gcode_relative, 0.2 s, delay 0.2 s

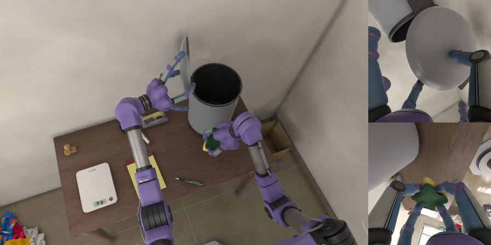R 578 -221 234, 29 26 -92, -66 75 0, 57, tips 0 -37 181, 34 0 180, -1 39 181, -33 0 180. L 772 -179 496, 8 -99 -7, 96 9 -26, 85, tips 0 78 179, 140 0 161, 0 -27 182, -140 0 161. Camera 197 173 1434, 40 -24 -89, -48 -88 2

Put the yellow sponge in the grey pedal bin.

T1 G91 G1 X10.6 Y-3.6 Z43.1 A1.6 B-3.4 C-1.8 S41.7
T2 G91 G1 X0.0 Y0.0 Z0.0 A0.0 B0.0 C0.0 S69.9
